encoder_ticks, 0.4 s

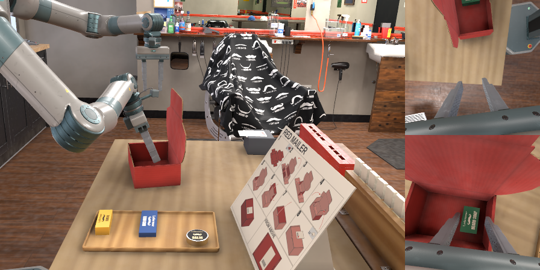R joints 40 24 -68 109 25 -92 68, 568 -71 96, 38 1 -93, 3 -100 -1, 65. L joints 68 45 -70 101 75 -96 -37, 607 272 256, 0 0 -100, -100 -1 0, 50. Torso joints 866. Base. Camera 397 -1377 594, 24 92 -31, 97 -24 3
2502,2323,1272,3289,2338,1003,2823,65,2818,2559,1250,3202,2905,952,1630,50,866,0,0,2048

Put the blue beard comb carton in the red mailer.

2545,2568,1292,3419,2548,1172,2479,58,2818,2560,1250,3203,2905,952,1630,50,866,0,0,2048
